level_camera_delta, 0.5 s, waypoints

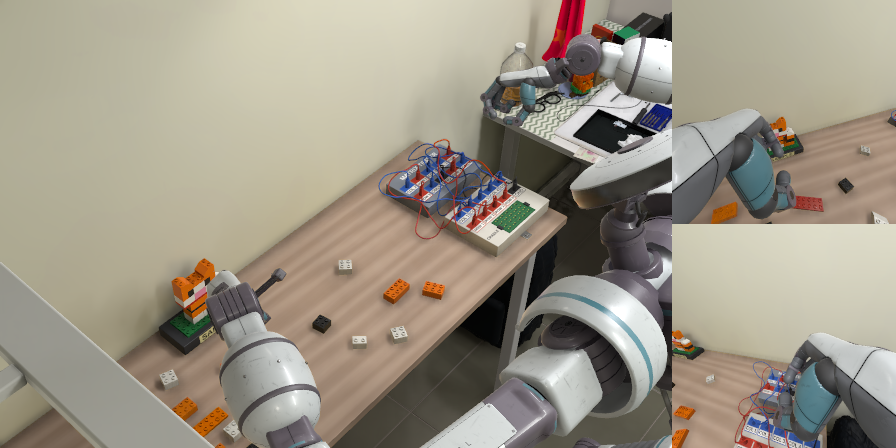R 384 1287 1744, -38 82 -43, -75 0 66, 7, tips 24 39 133, 26 78 135, 9 54 93. L -187 1318 1171, 31 89 34, 71 2 -71, 13, tips 24 -35 133, 26 -82 135, 9 -54 92. Camera 1560, -1 68 73, 100 1 0

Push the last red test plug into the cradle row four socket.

R500500500500500500501t501500500i500500500m499500501 L537465482510494488500t500500500i500500499m500500500
